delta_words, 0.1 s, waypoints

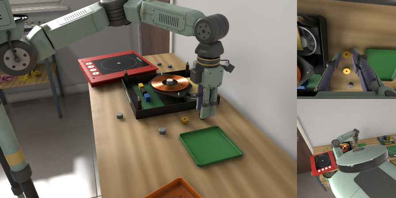R 160 400 633, 0 100 0, 33 0 -95, 35. Base. Camera 441, -2 50 87, 100 3 0

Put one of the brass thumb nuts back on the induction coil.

R down 13 tipaway 0 B500500500
